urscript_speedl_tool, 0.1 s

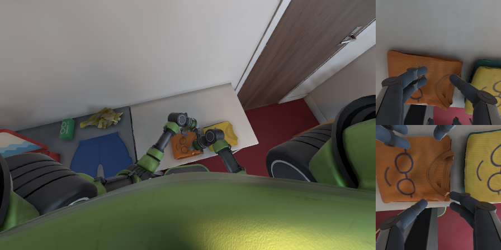R 65 897 199, 1 100 6, 96 -2 29, 42, tips 0 -30 145, 12 29 146, -12 29 146. L 14 911 310, 1 100 -5, 97 0 25, 42, tips 0 30 145, 12 -29 147, -12 -29 147. Base. Camera 990, 0 93 37, 100 0 0

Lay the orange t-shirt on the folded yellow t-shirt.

speedl(in_tool([-0.004, -0.054, 0.038, 0.00, 0.00, 0.00]), a=5) # right
rq_move(169) # right
set_thumb([0.000, 0.000, 0.000]) # right
set_index([0.000, 0.000, 0.000]) # right
set_middle([0.000, 0.000, 0.000]) # right
speedl(in_tool([-0.001, -0.010, 0.025, 0.00, 0.00, 0.00]), a=5) # left
rq_move(171) # left
set_thumb([0.000, 0.000, 0.000]) # left
set_index([0.000, 0.000, 0.000]) # left
set_middle([0.000, 0.000, 0.000]) # left
set_base([0.000, 0.000, 0.00])
